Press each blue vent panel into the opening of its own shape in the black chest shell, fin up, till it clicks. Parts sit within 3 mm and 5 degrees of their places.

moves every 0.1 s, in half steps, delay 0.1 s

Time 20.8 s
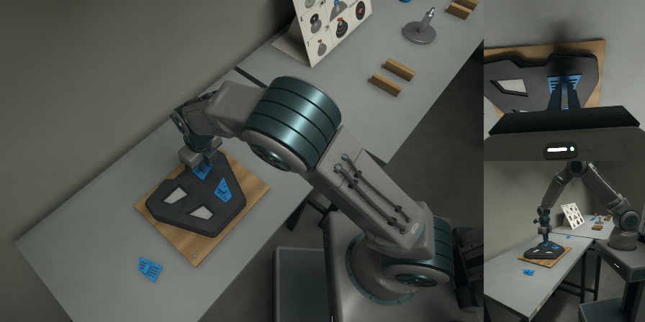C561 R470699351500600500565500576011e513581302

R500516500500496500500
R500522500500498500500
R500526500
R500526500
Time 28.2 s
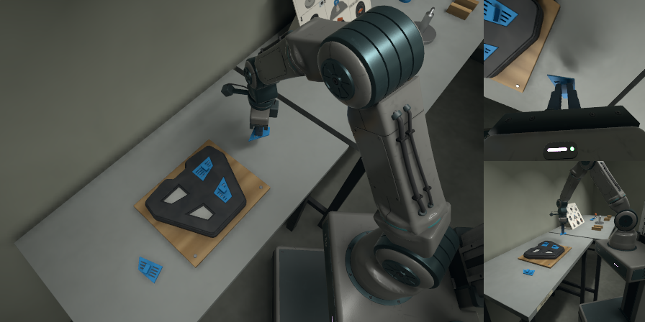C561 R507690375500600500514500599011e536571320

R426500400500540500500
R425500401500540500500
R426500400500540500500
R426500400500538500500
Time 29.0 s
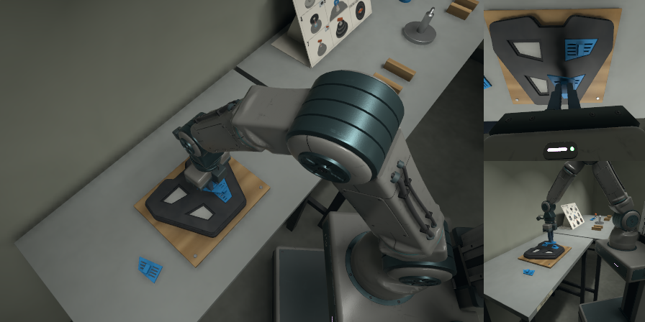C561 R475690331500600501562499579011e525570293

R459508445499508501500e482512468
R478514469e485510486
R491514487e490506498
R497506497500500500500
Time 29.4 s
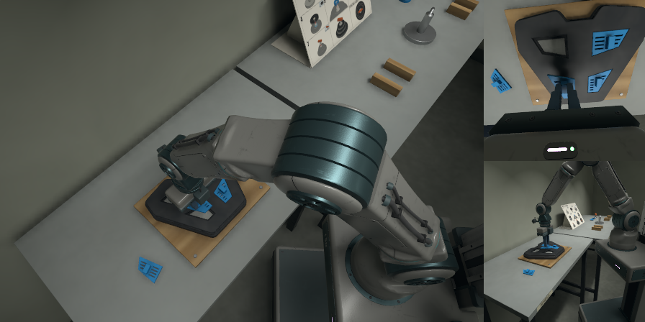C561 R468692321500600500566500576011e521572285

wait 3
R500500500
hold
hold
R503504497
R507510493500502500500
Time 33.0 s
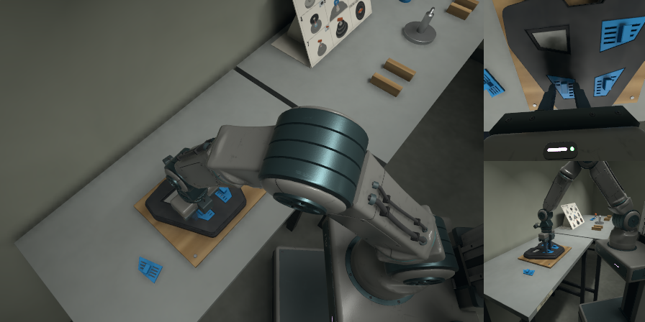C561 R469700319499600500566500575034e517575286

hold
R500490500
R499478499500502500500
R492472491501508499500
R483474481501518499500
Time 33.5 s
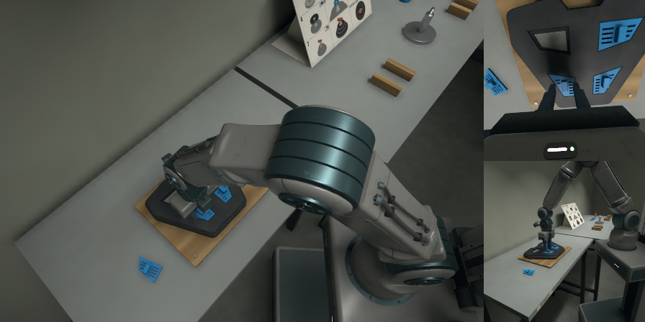C561 R469697319499600500567500574034e518574285

R461482460500536500500
R444492440500556500500
R430500425500572500500
R422502416500584500500
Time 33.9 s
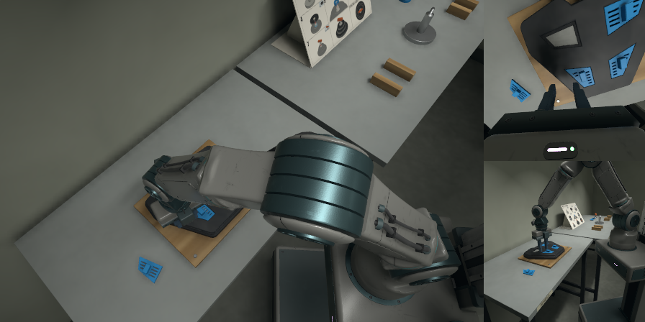C561 R460694308500600500587500549034e517575277

R421502415500588500500
R421506415500586500500
R430518425501572501500
R444530440501556501500
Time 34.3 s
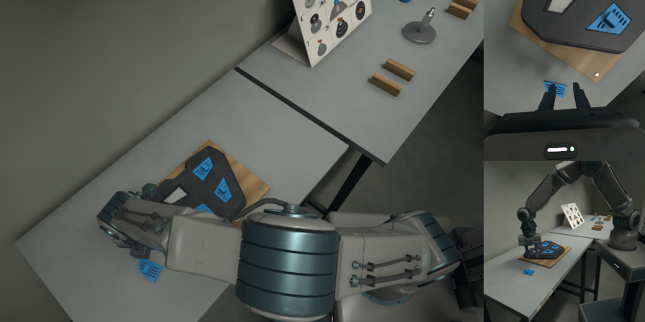C561 R443695290500600500599500489034e510585262

R464530463500538500500
R481522482500520500500
R495510494
R499504499500502503500
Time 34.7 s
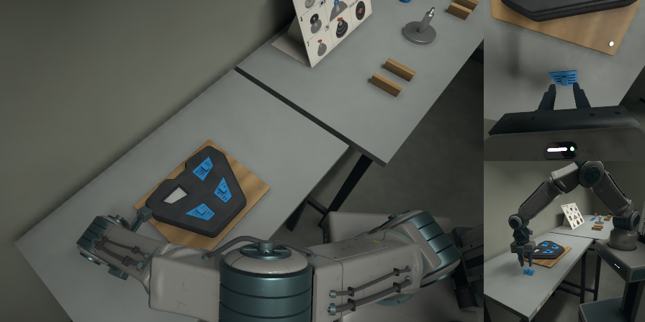C561 R437700283501600500594499465034e505594255

hold
R500500500500500500500
hold
hold
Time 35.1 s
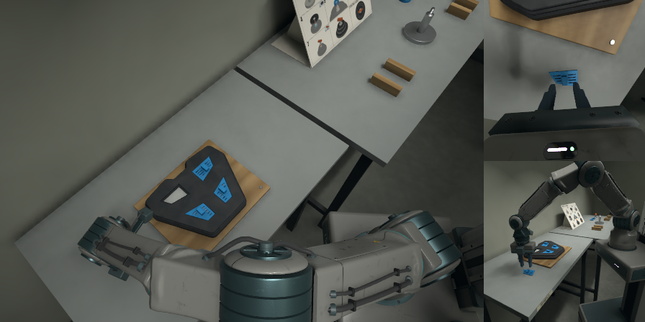C561 R436701283500600500594500465034e505594254

R501506501
R501514501
R501530501
R501540499
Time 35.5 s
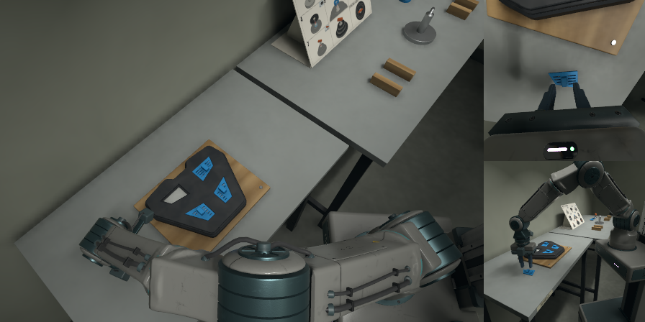C561 R437702283500600500594500465034e504594254

R501534499
R501520499
R501510501
hold
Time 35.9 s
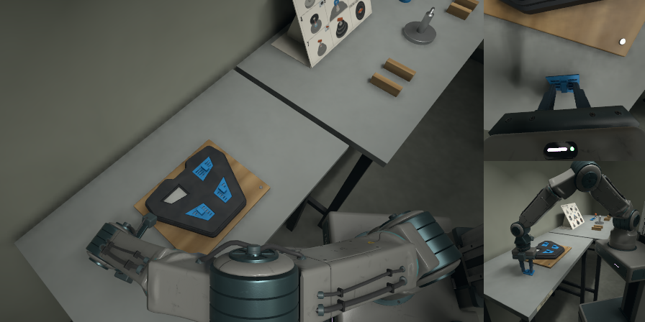C561 R437709283500600500594500465034e502598254

R500500500
hold
R500498500500500500466
hold
hold
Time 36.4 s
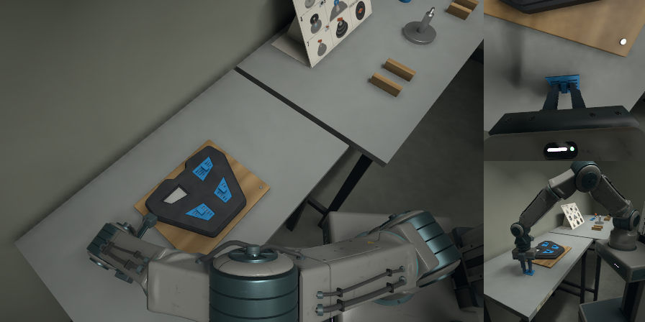C561 R437709283500600500594500465011e502598254

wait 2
R500492500
R500480503
R504454510500494500500
R506432522500484500500
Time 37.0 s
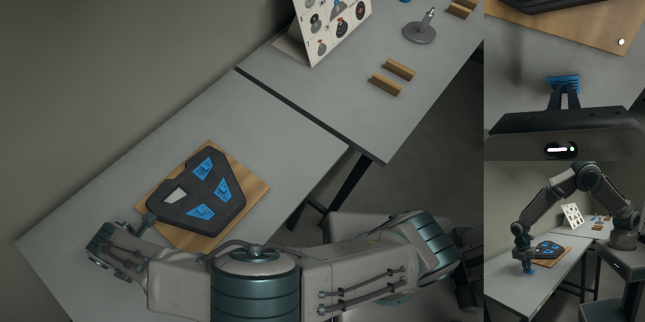C561 R437707283500600500594500465011e503597255

R513424550500466500500e525456531
R520434579499446499500e520456552
R526458603499428499500e513462574
R529480616499414499500e508472587
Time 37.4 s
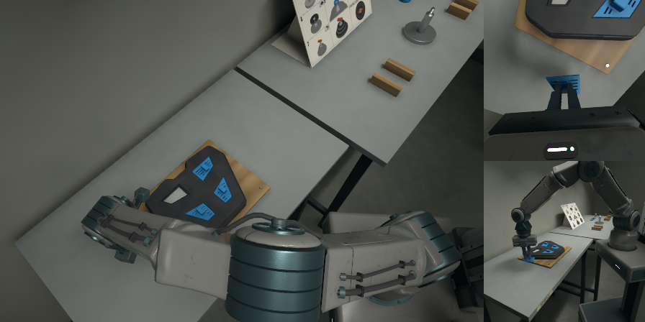C561 R439693293500600500599500489011e508588261

R533496621499408499500e504482591
R530498618499412501500e505486590
R528502604499424501500
R521504583500440500500
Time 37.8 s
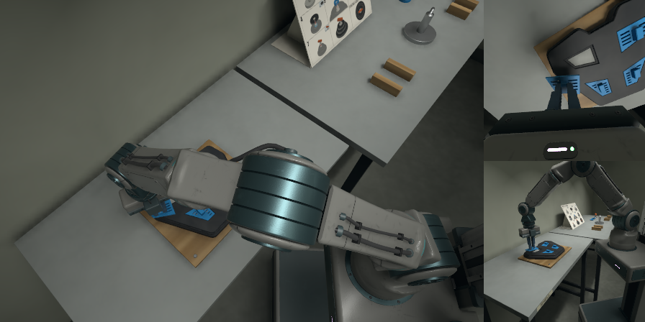C561 R446690318500600500586500551011e509583280

R513510553501462499500
R507514526501482499500
R502510509500494500500
R501504501
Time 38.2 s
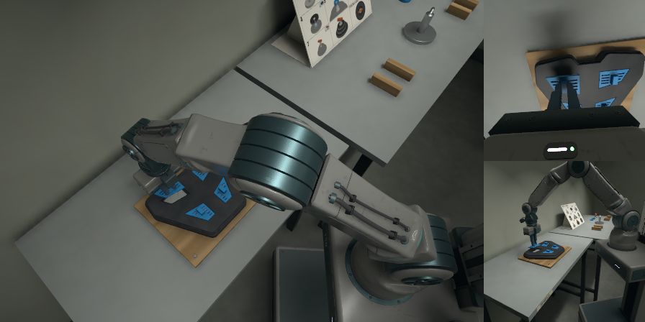C561 R449692331500600500566500575011e508583290

hold
hold
hold
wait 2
R503504497
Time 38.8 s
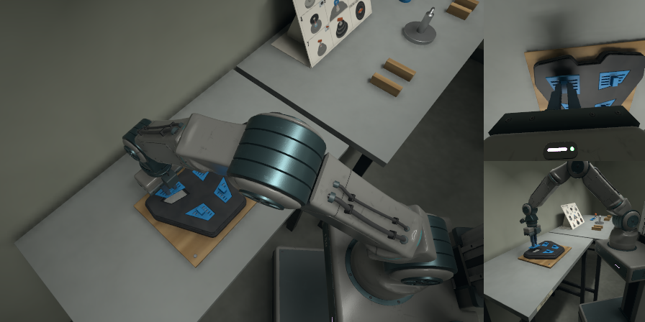C561 R449693331500600500566500575011e508583290

R507510493500498500500
R509516492
R509520492
R506520495
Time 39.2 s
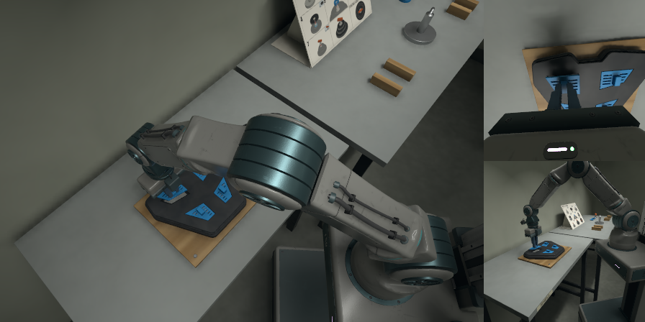C561 R450695330500600500565500576011e508583290

R500518497
R500514500500496500500
R500512500
R501510501500502500500
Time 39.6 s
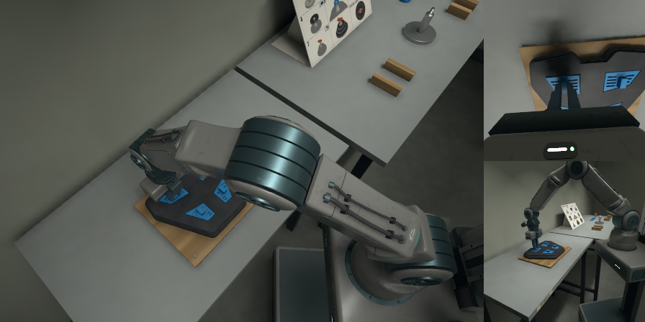C561 R451699329500600500564500577011e507585290

R501516501500506500500
R500520500499502499500
R500526500499496499500
R500532500
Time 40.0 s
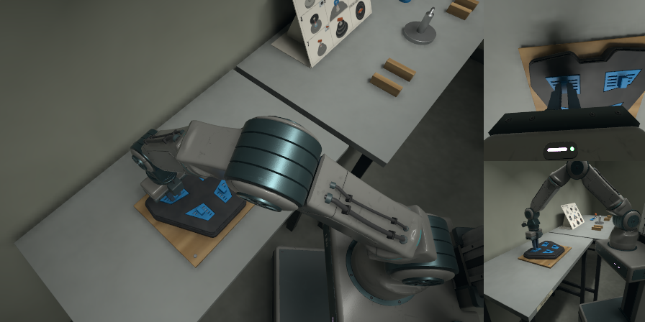C561 R451699329499600500566500575011e507585290

R500536500500500497500
R500538500500500497500
hold
hold
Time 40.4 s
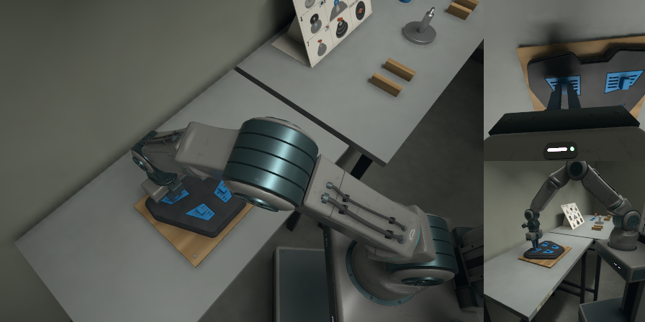C561 R451701330500600500565500576011e506586291

hold
R500514500
R500506500
R500500500
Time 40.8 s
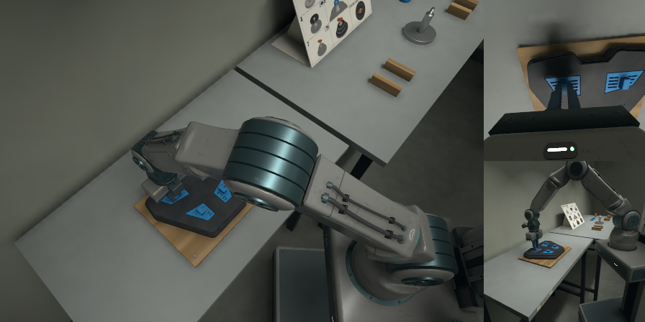C561 R451701330500600500565500576011e506586291

R500494500
hold
hold
R500500500500500500500
hold
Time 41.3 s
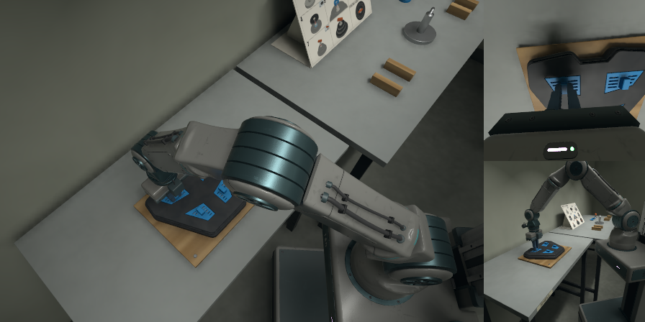C561 R451701330500600500566500576011e507585291

hold
hold
R500500500500500500539
hold
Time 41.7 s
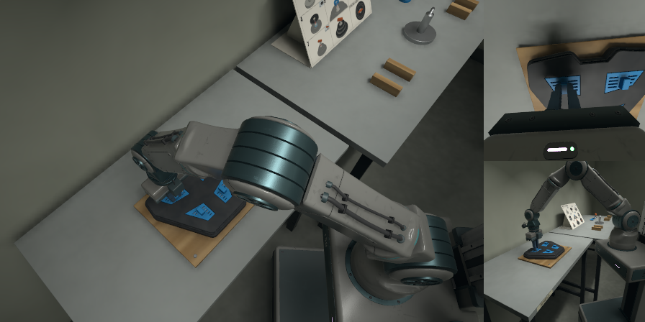C561 R451701330500600500566500576012e507585291

hold
hold
R501496499
R500486500
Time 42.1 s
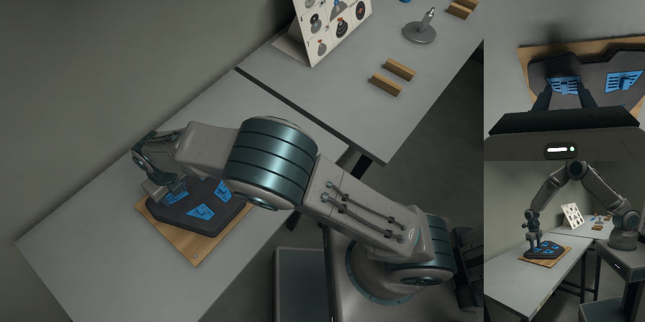C561 R451701330500600500566500576050e507585291

R506470500
R517450501
R537432499
R562420498
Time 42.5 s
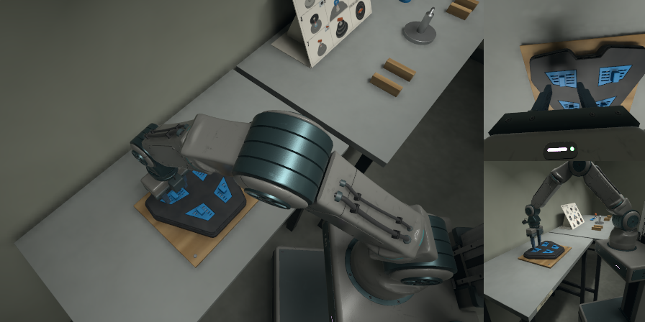C561 R453692330500600500566500575050e510582290

R580420496
R582428496
R570446497
R544470498
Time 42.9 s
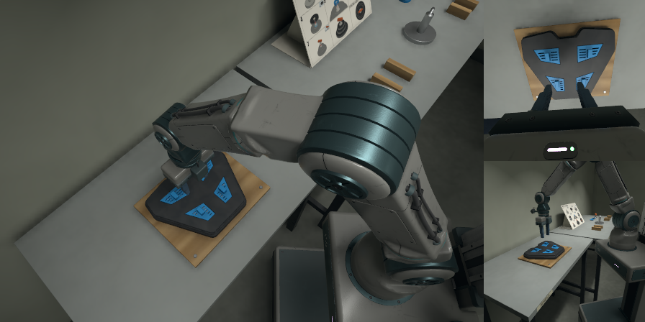C561 R470676329499600500566500575050e527568288

R520490498
R506498500
hold
hold
